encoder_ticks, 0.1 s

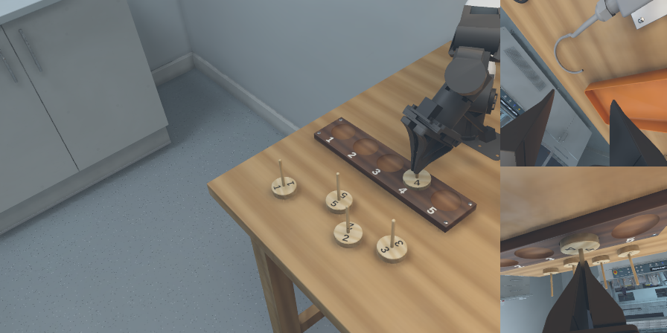R joints 28 -50 157 33 115 27, 253 -258 52, 70 -10 -70, 15 99 0, 5. L joints -11 -25 127 45 81 36, 325 301 132, 55 -4 -83, -58 70 -42, 75. Camera 802 170 724, -33 -66 -68, -81 56 -15
2365,1480,3836,2429,3354,2360,5,1917,1765,3492,2565,2974,2460,75

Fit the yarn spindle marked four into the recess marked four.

2374,1473,3842,2427,3366,2370,0,1917,1765,3492,2565,2974,2460,75
